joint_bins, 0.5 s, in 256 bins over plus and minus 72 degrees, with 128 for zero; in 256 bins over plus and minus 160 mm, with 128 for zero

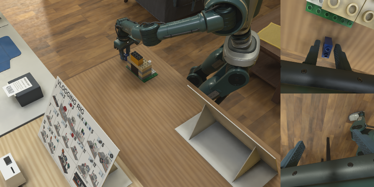R joints 55 84 -82 125 71 -71 -37, 308 -357 83, 0 -1 -100, -99 16 0, 110. L joints 76 24 -104 70 84 -68 21, 530 145 27, 0 0 -100, 46 89 0, 33. Torso joints 389. Base. Camera 51 1377 1144, 21 -65 -73, -95 -30 0

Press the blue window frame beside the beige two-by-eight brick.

128 128 128 128 128 128 128 255 128 127 126 127 129 130 128 18 129 128 128 128
